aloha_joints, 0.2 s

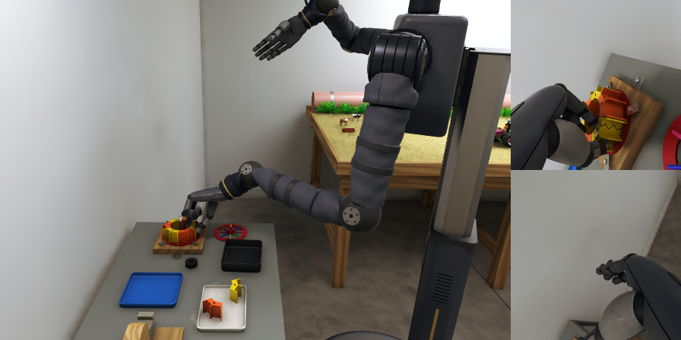R joints 86 46 -61 132 -122 89 -26, 501 -79 1359, 43 77 -47, 68 -62 -38, 96, tips 15 -12 123, 21 106 124, 4 106 125, -13 107 122, -28 104 102. L joints 1 12 -13 97 -31 -57 22, 535 299 899, 16 47 -87, -97 -6 -22, 2, tips 15 -34 125, 16 -58 126, 6 -43 74, -10 -40 66, -22 -39 59. Torso joints 867. Camera -30 1127 1468, 39 -84 -37, -91 -42 2
[0.025, 0.203, -0.229, 1.688, -0.545, -1.001, 0.393, 0.02, 0.015, -0.034, 0.125, 0.016, -0.058, 0.126, 0.006, -0.043, 0.074, -0.010, -0.040, 0.066, -0.022, -0.039, 0.059, 1.509, 0.809, -1.059, 2.312, -2.126, 1.552, -0.462, 1.00, 0.015, -0.012, 0.123, 0.021, 0.106, 0.124, 0.004, 0.106, 0.125, -0.013, 0.107, 0.122, -0.028, 0.104, 0.102, 0.867]

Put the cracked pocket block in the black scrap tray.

[0.024, 0.204, -0.229, 1.687, -0.545, -1.001, 0.393, 0.00, 0.016, -0.041, 0.122, 0.017, -0.050, 0.123, 0.006, -0.043, 0.072, -0.010, -0.040, 0.064, -0.021, -0.039, 0.057, 1.510, 0.809, -1.059, 2.312, -2.126, 1.552, -0.462, 1.00, 0.015, -0.012, 0.123, 0.021, 0.106, 0.124, 0.004, 0.106, 0.125, -0.013, 0.107, 0.122, -0.028, 0.104, 0.102, 0.867]
